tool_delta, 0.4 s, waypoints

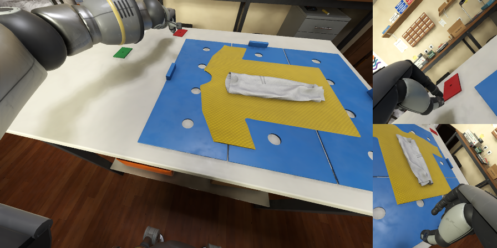R 509 140 107, 0 100 0, -40 0 92, 17, tips 12 18 105, 13 60 105, 5 37 62, -8 34 55, -18 33 50. L -57 239 664, 11 86 50, -18 51 -84, 0, tips 12 -34 104, 15 -43 106, 5 -37 57, -8 -35 51, -18 -34 47. Head 12 57. Camera 1083, 0 84 54, 100 0 0

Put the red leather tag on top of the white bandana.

R500500500t500499500i500500500m500500500r500500500l500500500 L507462533508500499500t501497499i500504499m500500500r500500500l500500500
